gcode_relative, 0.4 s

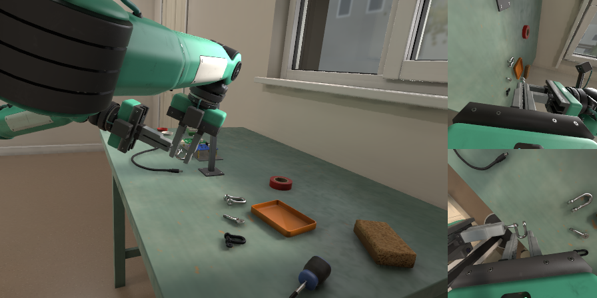R 670 -198 116, -22 23 -95, 67 -67 -32, 23. L 660 -148 127, 66 -66 -36, 25 -25 93, 2. Camera 356 -724 301, 61 75 -26, 78 -62 8

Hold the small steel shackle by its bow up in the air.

T1 G91 G1 X0.0 Y0.0 Z0.0 A0.0 B0.0 C0.0 S0.0
T2 G91 G1 X4.5 Y-4.3 Z-2.2 A0.0 B0.0 C0.0 S0.0
